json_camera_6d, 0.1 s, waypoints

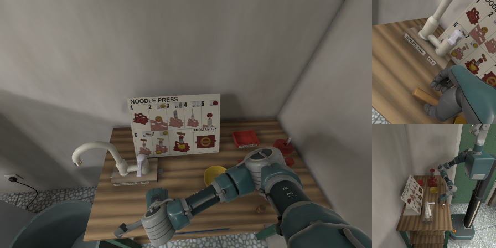R -115 316 638, -1 67 74, -28 -71 64, 37, tips 15 21 124, 21 73 125, 4 73 125, -12 74 121, -27 76 109. Base. Camera 1543, 0 -66 -75
{"arm": {"position": [-0.115, 0.316, 0.638], "rotation": [-0.959, 0.204, -0.198, -0.284, -0.711, 0.643], "gripper": 0.037, "thumb": [0.015, 0.021, 0.124], "index": [0.021, 0.073, 0.125], "middle": [0.004, 0.073, 0.125], "ring": [-0.012, 0.074, 0.121], "little": [-0.027, 0.076, 0.109]}, "base": [0.000, 0.000, 0.000]}

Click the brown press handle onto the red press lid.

{"arm": {"position": [-0.114, 0.322, 0.646], "rotation": [-0.959, 0.204, -0.197, -0.284, -0.711, 0.643], "gripper": 0.037, "thumb": [0.015, 0.021, 0.124], "index": [0.021, 0.072, 0.126], "middle": [0.004, 0.073, 0.125], "ring": [-0.012, 0.074, 0.121], "little": [-0.027, 0.076, 0.109]}, "base": [0.000, 0.000, -0.001]}
